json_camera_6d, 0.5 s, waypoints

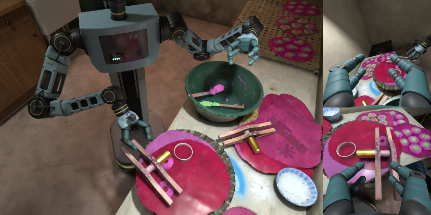R -89 139 840, 47 86 18, -74 50 -45, 54, tips 19 -35 131, 19 35 131, -19 35 131, -19 -35 131. L 298 -186 770, -43 74 -51, -85 -15 51, 53, tips 19 35 131, 19 -34 131, -19 -34 131, -19 35 131. Camera 917, -1 -63 -78
{"right": {"position": [-0.089, 0.139, 0.840], "rotation": [0.477, -0.076, -0.875, -0.742, 0.500, -0.448], "gripper": 0.054, "thumb": [0.019, -0.035, 0.131], "index": [0.019, 0.035, 0.131], "middle": [-0.019, 0.035, 0.131], "ring": [-0.019, -0.035, 0.131]}, "left": {"position": [0.298, -0.186, 0.770], "rotation": [-0.302, -0.651, -0.696, -0.849, -0.149, 0.507], "gripper": 0.053, "thumb": [0.019, 0.035, 0.131], "index": [0.019, -0.034, 0.131], "middle": [-0.019, -0.034, 0.131], "ring": [-0.019, 0.035, 0.131]}}

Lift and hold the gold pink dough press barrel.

{"right": {"position": [-0.088, 0.147, 0.845], "rotation": [0.478, -0.067, -0.876, -0.742, 0.503, -0.444], "gripper": 0.054, "thumb": [0.019, -0.035, 0.131], "index": [0.019, 0.035, 0.131], "middle": [-0.019, 0.035, 0.131], "ring": [-0.019, -0.035, 0.131]}, "left": {"position": [0.298, -0.186, 0.771], "rotation": [-0.303, -0.652, -0.695, -0.848, -0.148, 0.508], "gripper": 0.053, "thumb": [0.019, 0.035, 0.131], "index": [0.019, -0.035, 0.131], "middle": [-0.019, -0.035, 0.131], "ring": [-0.019, 0.035, 0.131]}}
